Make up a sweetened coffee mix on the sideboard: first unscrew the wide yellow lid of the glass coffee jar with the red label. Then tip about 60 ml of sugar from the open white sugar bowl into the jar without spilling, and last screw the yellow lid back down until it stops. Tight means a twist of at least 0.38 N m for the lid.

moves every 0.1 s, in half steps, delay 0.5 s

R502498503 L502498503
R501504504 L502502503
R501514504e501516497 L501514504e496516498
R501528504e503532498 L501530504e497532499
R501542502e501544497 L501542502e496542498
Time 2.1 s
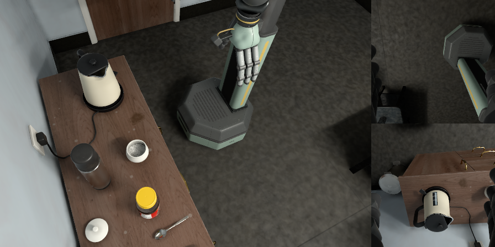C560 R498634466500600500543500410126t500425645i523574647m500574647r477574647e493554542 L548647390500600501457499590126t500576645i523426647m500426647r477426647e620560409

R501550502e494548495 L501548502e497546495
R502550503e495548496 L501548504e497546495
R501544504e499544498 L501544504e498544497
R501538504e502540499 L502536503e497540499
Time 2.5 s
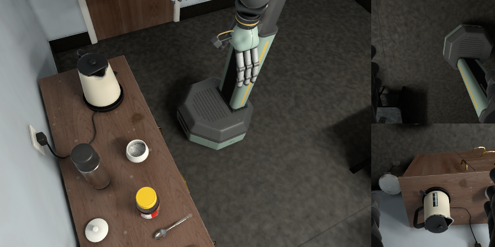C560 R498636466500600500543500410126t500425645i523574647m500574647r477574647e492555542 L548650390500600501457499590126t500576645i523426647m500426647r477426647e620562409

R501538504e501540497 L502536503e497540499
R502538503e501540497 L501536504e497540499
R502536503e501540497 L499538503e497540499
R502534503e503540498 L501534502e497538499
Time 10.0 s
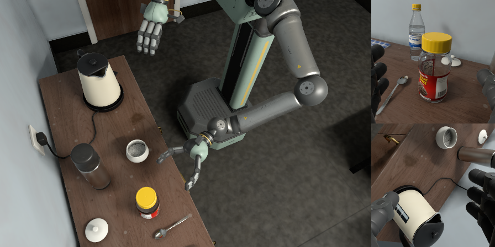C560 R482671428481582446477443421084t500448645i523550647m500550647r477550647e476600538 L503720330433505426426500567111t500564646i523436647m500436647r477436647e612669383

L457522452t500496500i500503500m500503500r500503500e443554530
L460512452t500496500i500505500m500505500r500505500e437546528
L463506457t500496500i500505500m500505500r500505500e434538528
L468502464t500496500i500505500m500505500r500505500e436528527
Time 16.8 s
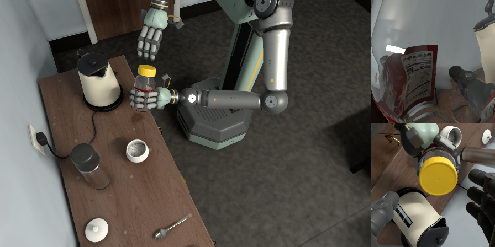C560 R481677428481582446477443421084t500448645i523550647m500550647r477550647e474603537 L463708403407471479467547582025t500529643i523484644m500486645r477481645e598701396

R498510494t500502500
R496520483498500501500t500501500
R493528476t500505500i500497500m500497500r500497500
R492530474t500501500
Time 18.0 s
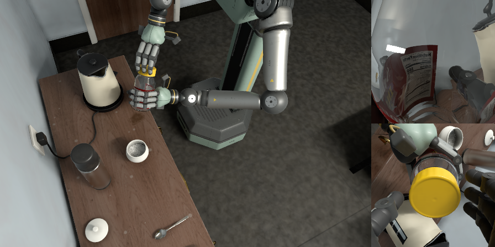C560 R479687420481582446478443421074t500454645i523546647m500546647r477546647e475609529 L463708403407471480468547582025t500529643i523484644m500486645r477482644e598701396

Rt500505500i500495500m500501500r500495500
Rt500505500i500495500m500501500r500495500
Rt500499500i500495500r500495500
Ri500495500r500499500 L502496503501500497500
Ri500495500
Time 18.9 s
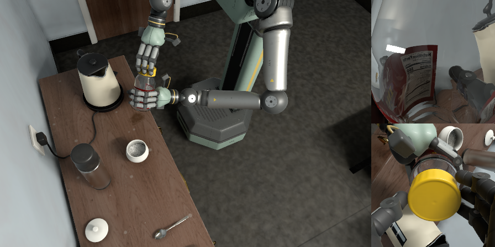C560 R479688419481582446478442421063t500461645i523535647m500541647r477535647e475610528 L463708403407471480468547582025t500529643i523484644m500486645r477481644e598701396

Rt500519497i500491498m500490499r500490498
Rt500526494i500487496m500487498r500487497
Rt500523494
Rt500525494i500485496m500486498r500485497 Lm500511497r500506498
R501498504498498501500t500524494
R501498504502492506500
R501498504503484512500m500486498
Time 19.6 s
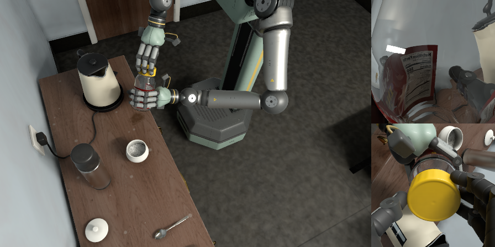C560 R479688419481582446478442421062t500461645i523529647m500540647r477534647e475610528 L463708403406471480468547582025t500529643i523484644m500486645r477481644e598701396

R501498504505472518500
R502498506508460526500
R500498507513442540500e518474498 L501496504501504497500
R500498507519422552500
R499498506520414557500
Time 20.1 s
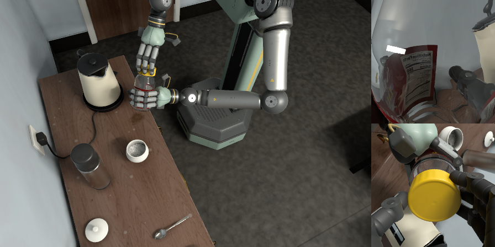C560 R478688419481582445482442420059t500463645i523528646m500539647r477533646e475609529 L463708403407471479467547582026t500529643i523484644m500486645r477482644e598701396

R499498506520414557500e530466494
R497498507520414557500
R496498505520414557500 Lr500504500
R496496505520416557500e536472490
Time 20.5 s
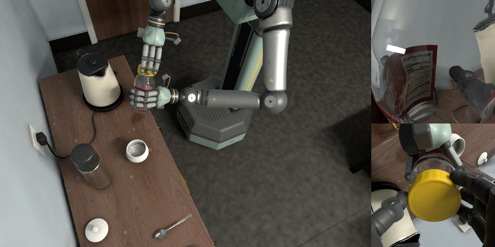C560 R478688420481581445515447417059t500463645i523528646m500539647r477533646e477606529 L463708403407471478466546582026t500529643i523484644m500486645r477482644e598701396

R496496505520416557500
R497496502518416558500e525484490
R497496502518416558500e508496494
R497496502520416557500e504502495
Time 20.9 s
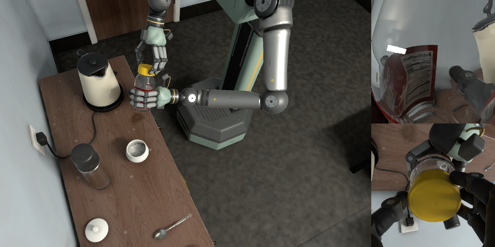C560 R478688420482581445579479443059t500463645i523528646m500539647r477533646e483598528 L463708403406471479468547582026t500529643i523484644m500486645r477482644e598701396

R497496502520418557500e503502493
R498494501518416558500e501504494
R500494500518416558500e501504494
R501496502520416557500e504502492
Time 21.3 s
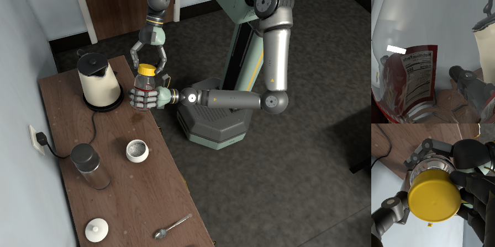C560 R477688420482581445595529511059t500463645i523528646m500539647r477533646e490593527 L463708403406472479468547582026t500529643i523484644m500486645r477481644e598701396

R503494501520416557500e504500492
R503496501518416558500e503504493
R503496501518416558500e501504494
R504496502520416557500e504502492 L502496503499502498500
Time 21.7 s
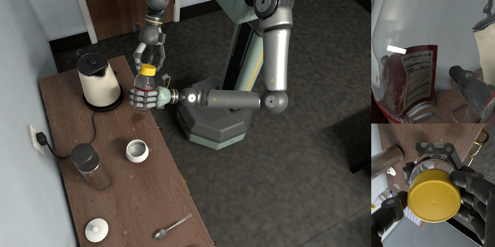C560 R477687420482582445550556566059t500463645i523527646m500539647r477533646e490592527 L463708403406472480468547582026t500529643i523484644m500486645r477481644e598701396

R504496502520416557500e501504494
R504498502518416558500e499506496
R504498502518416558500e499504496
R505498504520416557500e501502494
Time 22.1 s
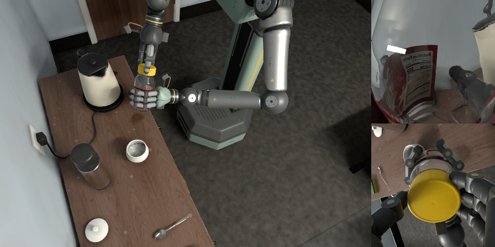C560 R477687419481582445476550583059t500463645i523527646m500539647r477533646e491592526 L463708403406472480468547582026t500529643i523484644m500486645r477481644e598701396

R505498504518422555500e507498493
R505494507511454534500
R504488509503484512500
R504490509 Li500504499r500506498
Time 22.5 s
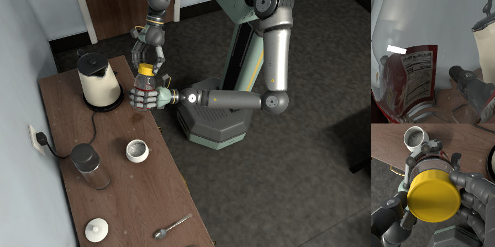C560 R478686419482581445416516552059t500463645i523527646m500539647r477533646e491592526 L463708403406472480469547583026t500529643i523484644m500486645r477481644e598700395

R502496506500500500500
L499496503500500500500
hold
R502496503
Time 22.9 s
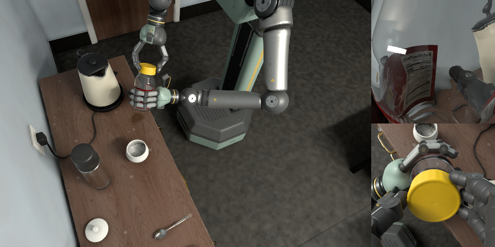C560 R478686419481582445402484510059t500463645i523527646m500539647r477533646e492591526 L463708403406472480469547582026t500529643i523484644m500486645r477481644e598700396

R505490507
R505484514 L502496503500498500500
R507474522
R509466530 L499498503502500499500
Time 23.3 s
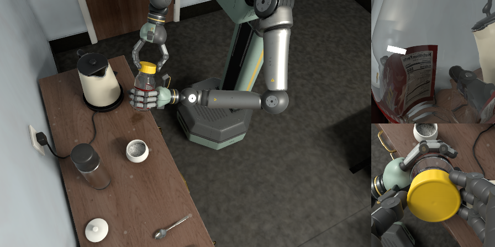C560 R478685420481582445402483509059t500463645i523527646m500539647r477533646e492591527 L463708403406472480469547582026t500529643i523484644m500486645r477482644e598700396

R510466546 L498502501505500497500
R510470561 L496508501509500496500
R513474571 L493518500515498494500
R512478574 L489528498522498493500
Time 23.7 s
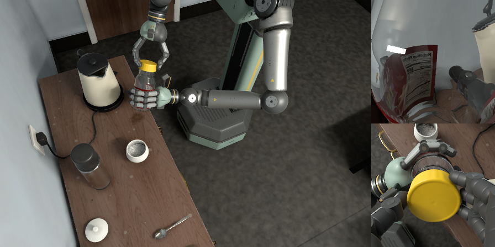C560 R479683421481582446402483509059t500463645i523527646m500539647r477533646e492589528 L464708403406471480468547582026t500529643i523484644m500486645r477482644e598700396

R507484560 L485538496528498491500
R505490540 L482544495531496489500
R504496519 L482546495531496489500
L483546492532498490500
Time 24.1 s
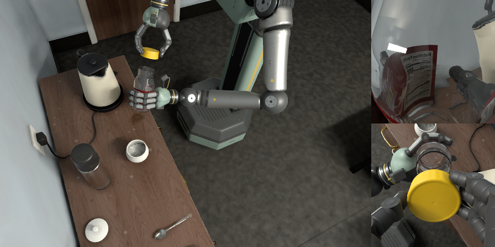C560 R481676432481581445402483509059t500463645i523527646m500539647r477533646e492583537 L463710403406474478468543584026t500529643i523484644m500486645r477482644e598701396

L483546492534498489500m500511498r500504500e485506503
L482544495531498489500e482506502
L483544497525498490500e483508507
L486546497520498491500
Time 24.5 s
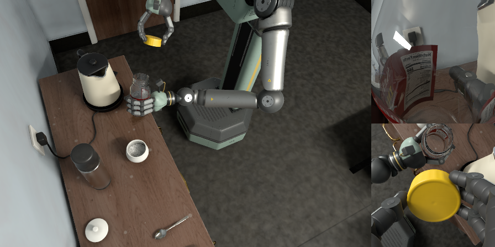C560 R483674443481581445402483509059t500463645i523527646m500539647r477533646e492579549 L459719402405486472469527591026t500529643i523484644m500486645r477482644e596704399

L489540498513500494500
L492534496508500497500
L494524499
L498514501
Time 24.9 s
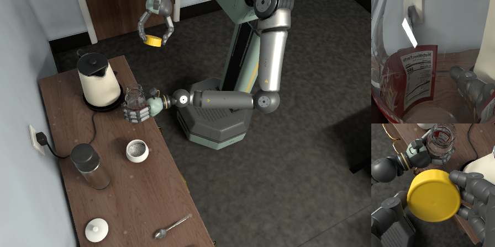C560 R483674443481582445402483509059t500463645i523527646m500539647r477533646e492579549 L455731400405499469469507595026t500529643i523484644m500485646r477481644e593707400

L501504502
L499498503t500481494m500513496
hold
hold
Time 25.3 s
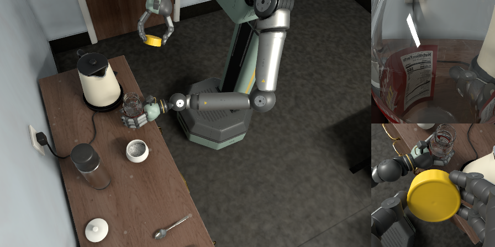C560 R483674443481582445402483509059t500463645i523527646m500539647r477533646e492579549 L452740399405505469469499595026t500529643i523484644m500485646r477481644e590709403

hold
L501500502
L502504503
L502506503
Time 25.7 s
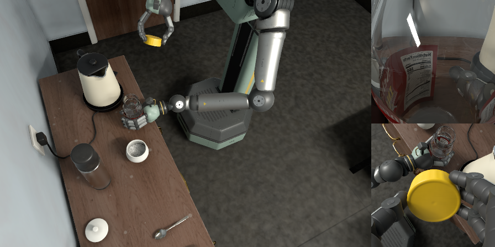C560 R483674443481582445402483509059t500463645i523527646m500539647r477533646e492579549 L452742399405505469469499595026t500529643i523484644m500485646r477481644e590710404

L501496502
hold
L499496503
Lm500511497r500506498
hold
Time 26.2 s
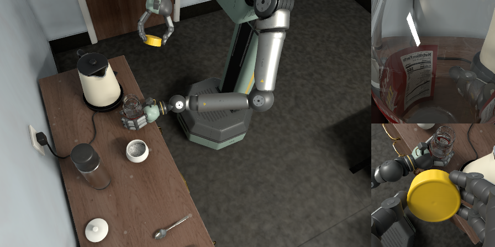C560 R483674443481582445402483509059t500463645i523527646m500539647r477533646e492579549 L452742398405505469469499595026t500529643i523484644m500486645r477481644e590711404

Ri500487497r500486498
Lt500487497i500502500m500508498r500503500
Lt500497500i500501500m500502500r500500501
Lt500501500i500499500m500499500r500499500
Lr500499500
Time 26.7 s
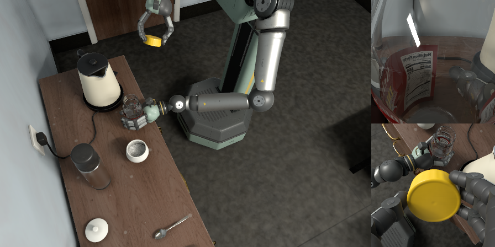C560 R483674443481582445402483509059t500463645i523527646m500539647r477533646e492579549 L451742398405505469469499595026t500529643i523484644m500486645r477482644e590711404

Li500499500m500499500
L502498503t500499500i500499500r500499500
Lt500501500i500496500m500497500r500496500
Lt500507500i500487501m500488500r500488501
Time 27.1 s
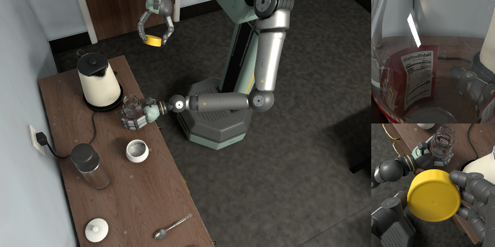C560 R483674443481582445402483509059t500463645i523527646m500539647r477533647e492579549 L451742399405505469469499595029t500531644i523484644m500485645r477481645e590711404

Lt500512501i500481502m500483501r500481502
Lt500518500i500476501m500475500r500476501
Lt500515501i500478501m500480501r500483501
Lt500513500m500484500r500489500
Lt500511500i500490500m500488500r500492500
Lt500512500i500492500m500489500r500491500
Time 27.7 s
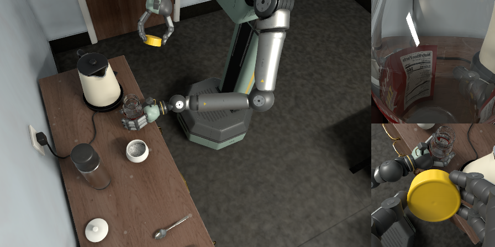C560 R483674443481582445402483509059t500463645i523527646m500539647r477533647e492579549 L452742399405505469469499595041t500536644i523475645m500477646r477473645e590711404

Lt500511500i500491500m500489500r500490500
hold
Lt500503500
Lt500499500r500498500
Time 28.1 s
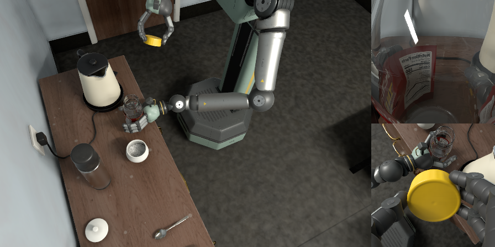C560 R483674443481582445402483509059t500463645i523527646m500539647r477533647e492579549 L452742399405505469469499595080t500552645i523452647m500454647r477453646e590711404

Lt500498500
Lt500498500
L502496503t500499500i500498500m500499500r500498500
L511496505t500501500
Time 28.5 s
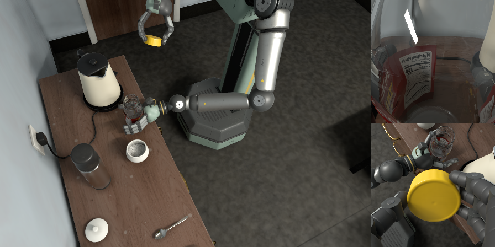C560 R483674443481582445402483509059t500463645i523527646m500539647r477533647e492579549 L452742399405506469469499595102t500563645i523443647m500443647r477443646e590711404

L520496508498500501500t500502500i500498500m500498500r500498500
L536494514i500498500m500498500r500498500
L551490521m500498500
L566486525t500503500i500497500m500497500r500497500
L577482527t500502500i500498500m500498500r500498500e554474483
L582478524501500497500t500502500i500497500m500497500r500497500
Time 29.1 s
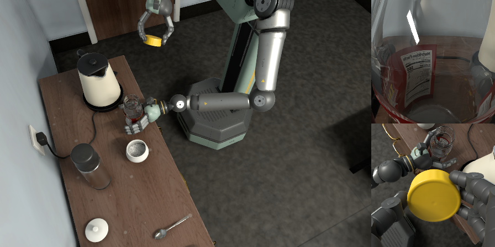C560 R483674443481582445402483509059t500463645i523527646m500539647r477533647e492579549 L453742399405506469469500595102t500561645i523441647m500442647r477441647e591710404

L577476513503500493500i500499500r500499500
L565474492504502488500t500501500i500498500r500499500
L552476469505502479500t500501500m500499500r500499500
L538478450508502473500t500501500
